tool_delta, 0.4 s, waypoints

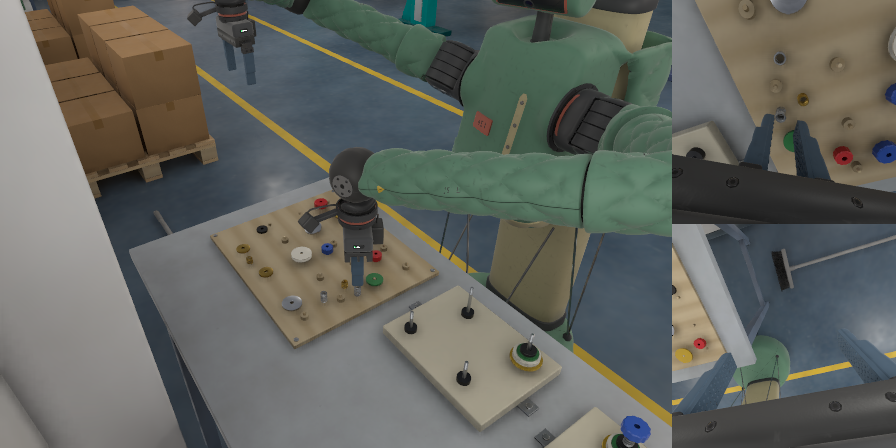R -238 406 1179, 0 100 0, -51 0 86, 110. L 20 618 692, 0 100 0, -2 0 100, 23. Camera 1497, -2 59 81, 100 3 0

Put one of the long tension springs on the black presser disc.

R501500501500500500500 L500496531
